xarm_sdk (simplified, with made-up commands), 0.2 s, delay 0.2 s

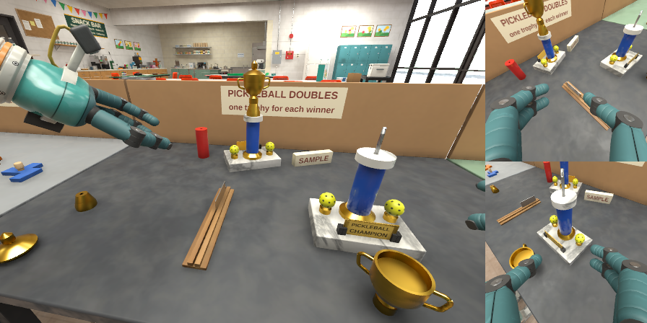R 429 -252 899, 55 53 -65, 70 -72 0, 73, tips 0 -46 145, 12 45 147, -12 44 146. L 475 203 952, 66 -49 -58, -67 -73 -15, 52, tips 0 35 145, 12 -34 147, -12 -34 146. Base. Head 9 26. Camera 198 14 1049, 89 14 -44, 16 -99 0
right.set_servo_cartesian([428.6, -251.6, 899.4, -180.0, -49.6, 44.3])
right.set_gripper_position(494)
right.move_thumb(0.0, -45.8, 145.3)
right.move_index(11.5, 44.5, 146.8)
right.move_middle(-11.5, 44.5, 146.3)
left.set_servo_cartesian([474.8, 202.6, 951.5, -165.3, -53.4, -54.7])
left.set_gripper_position(348)
left.move_thumb(0.0, 34.8, 145.4)
left.move_index(11.5, -33.9, 146.6)
left.move_middle(-11.5, -33.9, 146.3)
base.move(0.0, 0.0, 0.0)
head.move(8.9, 26.1)

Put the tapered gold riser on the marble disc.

right.set_servo_cartesian([428.7, -251.5, 899.4, -180.0, -49.6, 44.3])
right.set_gripper_position(497)
right.move_thumb(0.0, -45.7, 145.1)
right.move_index(11.5, 44.9, 146.8)
right.move_middle(-11.5, 44.8, 146.3)
left.set_servo_cartesian([469.4, 293.0, 906.7, -164.6, -52.6, -48.5])
left.set_gripper_position(350)
left.move_thumb(0.0, 34.9, 146.0)
left.move_index(11.5, -33.4, 146.4)
left.move_middle(-11.5, -33.3, 146.2)
base.move(0.0, 0.2, 0.0)
head.move(9.0, 26.0)
